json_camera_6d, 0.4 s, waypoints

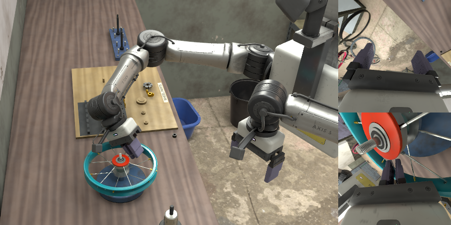R -101 120 1333, 52 80 28, -73 25 63, 8. L 198 116 1018, -5 80 60, -64 -48 60, 94. Base. Camera 1830, 5 -80 -60
{"right": {"position": [-0.101, 0.120, 1.333], "rotation": [-0.437, 0.540, -0.719, -0.731, 0.253, 0.634], "gripper": 0.008}, "left": {"position": [0.198, 0.116, 1.018], "rotation": [-0.765, 0.355, -0.537, -0.642, -0.481, 0.598], "gripper": 0.094}, "base": [0.000, 0.000, 0.000]}

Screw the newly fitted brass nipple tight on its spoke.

{"right": {"position": [-0.100, 0.121, 1.333], "rotation": [-0.515, 0.555, -0.654, -0.812, -0.071, 0.580], "gripper": 0.009}, "left": {"position": [0.198, 0.116, 1.018], "rotation": [-0.765, 0.355, -0.537, -0.642, -0.480, 0.598], "gripper": 0.094}, "base": [0.000, 0.000, 0.000]}
